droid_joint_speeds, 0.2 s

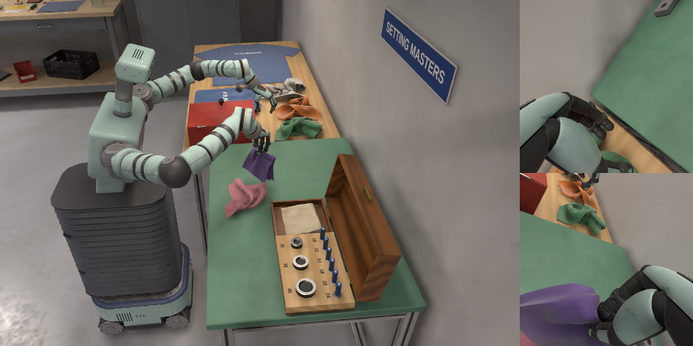R joints 110 74 -74 97 122 -72 28, 592 -171 1022, 1 0 -100, 75 66 0, 0, tips 11 28 105, 17 40 105, 4 41 105. L joints 98 63 -58 92 101 -90 65, 642 171 1002, 0 0 -100, -97 25 0, 39, tips 12 -13 105, 18 -66 105, 3 -65 105. Torso joints 143. Base. Camera 482 -1397 1847, 7 80 -60, 100 -10 -2

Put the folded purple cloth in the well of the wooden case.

[-0.06, 0.31, 0.01, 0.10, 0.01, -0.04, 0.08, 1.00, 0.000, 0.000, 0.000, 0.000, 0.000, 0.000, 0.000, 0.000, 0.000, 0.00, 0.00, 0.00, 0.00, 0.00, 0.00, 0.00, 0.51, 0.000, 0.000, 0.000, 0.000, 0.000, 0.000, 0.000, 0.000, 0.000, 0.000, 0.000, 0.000, 0.00]
